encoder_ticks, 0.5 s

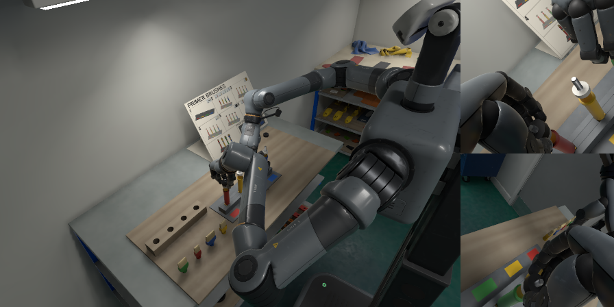R joints 63 50 -65 104 104 -63 -48, 498 -12 157, 0 -1 -100, -29 96 -1, 19, tips 16 29 123, 25 66 124, 6 64 124, -13 40 61. L joints 25 62 -44 130 35 -66 47, 513 143 153, -1 0 -100, -94 35 0, 19, tips 17 -29 123, 25 -65 124, 6 -65 124, -13 -41 62. Torso joints 750. Camera 38 711 875, 48 -61 -63, -81 -58 -6
2765,2612,1313,3234,3227,1330,1500,19,16,29,123,25,66,124,6,64,124,-13,40,61,2335,2749,1547,3524,2444,1295,2580,19,17,-29,123,25,-65,124,6,-65,124,-13,-41,62,750

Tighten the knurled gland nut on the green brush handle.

2572,2650,1355,3457,2598,1390,2364,5,17,39,121,25,61,123,6,59,122,-13,41,57,2460,2819,1547,3399,3022,1422,1807,5,18,-39,120,24,-60,123,6,-59,122,-13,-42,57,750
